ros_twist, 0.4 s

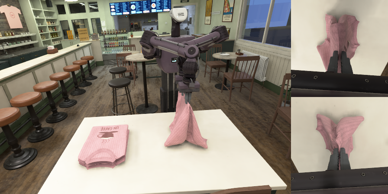R 566 -124 307, -9 2 -100, -20 -98 0, 3. L 455 -98 307, 9 -3 -100, 20 98 -1, 7. Base. Camera 1370 -519 752, -89 16 -42, 21 98 -7

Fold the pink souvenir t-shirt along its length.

right_twist: {linear: {x: 0.000, y: 0.001, z: 0.121}, angular: {x: 0.00, y: 0.00, z: 0.00}}
right_gripper: {position: 0.001}
left_twist: {linear: {x: 0.000, y: 0.000, z: 0.122}, angular: {x: 0.00, y: 0.00, z: 0.00}}
left_gripper: {position: 0.005}
cmd_vel: {linear: {x: 0.000, y: 0.000}, angular: {z: 0.000}}
